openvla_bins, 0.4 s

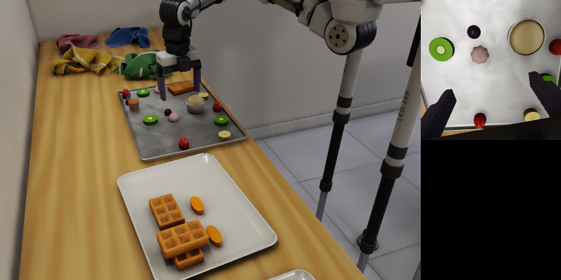R -86 -140 1082, 1 83 55, 87 -28 41, 97. Base. Camera 583, -2 -84 -55

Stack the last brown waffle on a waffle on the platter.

123 99 199 127 126 127 225 128 128 128
